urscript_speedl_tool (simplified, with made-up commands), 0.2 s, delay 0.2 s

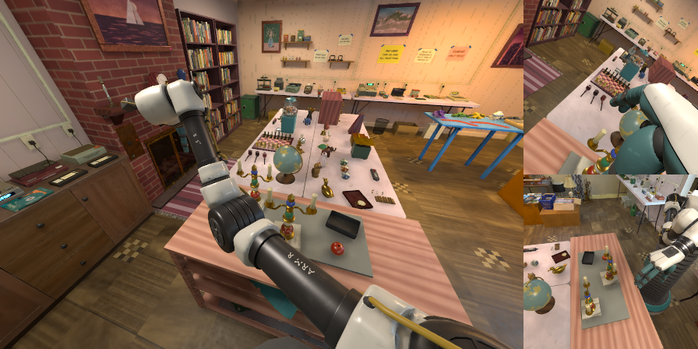R -242 253 576, -6 94 32, 16 -31 94, 96, tips 15 -12 123, 23 106 124, 6 106 125, -10 40 66, -21 39 60. Base. Camera 1556, 0 58 81, 100 0 0

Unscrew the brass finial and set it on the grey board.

speedl(in_tool([-0.068, 0.134, 0.039, -0.58, 0.03, 0.40]), a=5)
rq_move(0)
set_thumb([0.000, 0.000, 0.000])
set_index([0.000, 0.000, 0.000])
set_middle([0.000, 0.000, 0.000])
set_ring([0.000, 0.000, 0.000])
set_little([0.000, 0.000, 0.000])
set_base([0.000, 0.000, 0.00])
